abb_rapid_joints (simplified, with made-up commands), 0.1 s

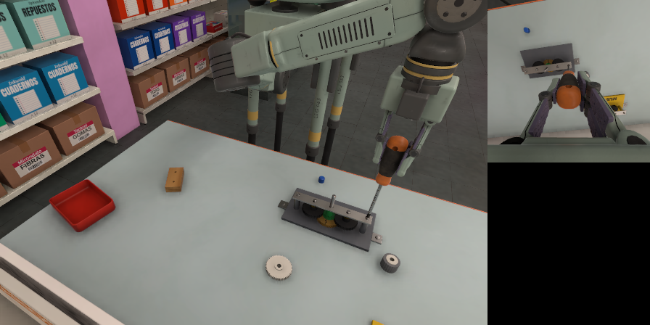R joints -11 112 -70 79 -71 112 -81, 529 427 212, 0 0 -100, 1 100 0, 30. Torso joints 598. Base. Camera 1002 440 520, -64 -45 -63, -57 82 0
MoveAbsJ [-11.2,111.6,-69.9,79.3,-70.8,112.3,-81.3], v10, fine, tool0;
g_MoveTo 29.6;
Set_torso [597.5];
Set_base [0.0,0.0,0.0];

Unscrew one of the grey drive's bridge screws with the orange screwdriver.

MoveAbsJ [-11.3,110.6,-69.0,79.7,-71.6,113.0,-111.4], v40, fine, tool0;
g_MoveTo 0.2;
Set_torso [598.5];
